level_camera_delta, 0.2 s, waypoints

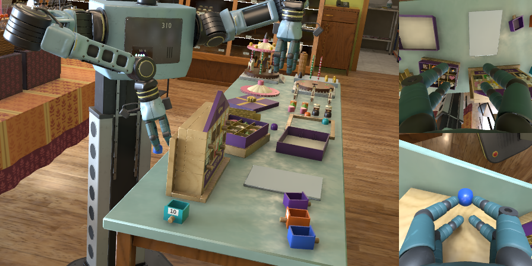R -61 489 1348, 34 94 1, -6 0 100, 19, tips 19 -18 131, 19 18 131, -19 13 129, -19 -11 129. L 274 264 1459, 0 100 0, -33 0 -94, 54, tips 19 36 131, 19 -35 131, -19 -35 131, -19 36 131. Base. Camera 582, 3 32 95, 100 -9 0

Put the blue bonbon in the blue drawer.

R471491459501453500485t500504499i500493498m500500500r500500500 L500500500500500500499i500500500m500499500r500500500 B500500500
